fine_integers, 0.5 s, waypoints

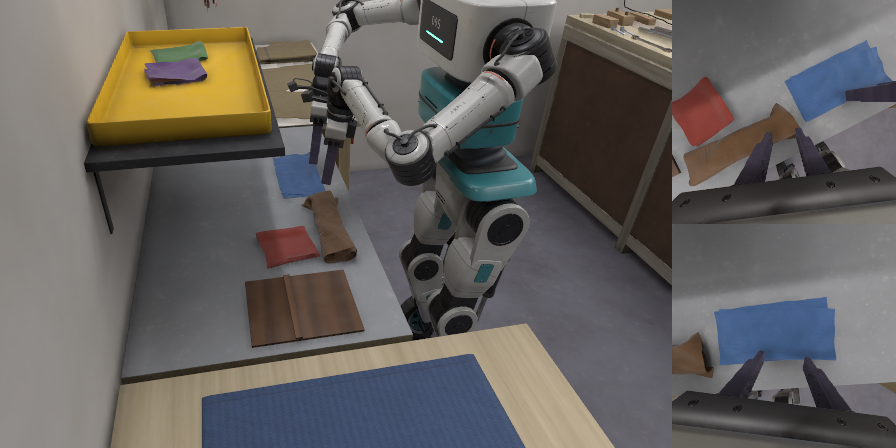R 396 -204 51, 14 6 -99, -26 -96 -9, 71. L 401 4 99, 14 -11 -98, -32 -94 6, 42. Base. Camera 657 1172 756, -19 -80 -56, -97 22 1
39595,-20379,5136,-30338,4089,-2028,7096,40114,380,9880,30080,-4955,2415,4215,0,0,0

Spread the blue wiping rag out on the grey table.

40323,-18608,3989,-31296,417,-2164,7498,41655,2635,9568,29961,-329,1589,4615,1,-1,-4
